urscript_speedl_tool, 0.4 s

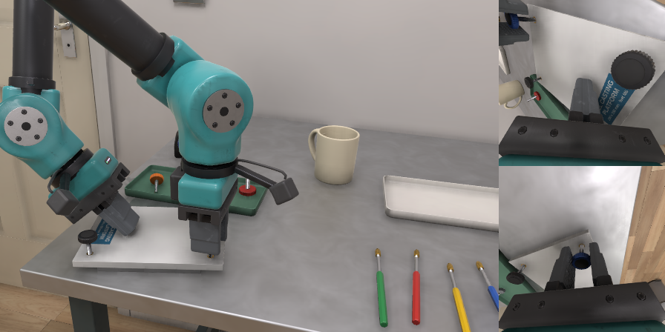R -42 345 526, -1 100 0, -21 0 -98, 24. L -167 361 585, 65 76 -1, -76 65 0, 0. Camera 396, 1 41 91, 100 -3 0

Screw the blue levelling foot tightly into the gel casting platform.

speedl(in_tool([0.001, 0.001, 0.000, 0.01, 0.00, 1.10]), a=5) # right
rq_move(207) # right
speedl(in_tool([0.000, 0.000, 0.000, 0.00, 0.00, 0.00]), a=5) # left
rq_move(255) # left
